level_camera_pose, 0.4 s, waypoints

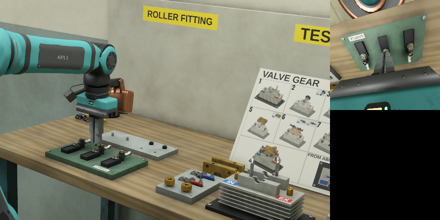R -162 485 1439, 1 100 0, -80 1 59, 5. Camera 551, 2 26 96, 100 -6 0
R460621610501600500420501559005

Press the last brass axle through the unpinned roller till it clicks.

R459623610500600500420500559000
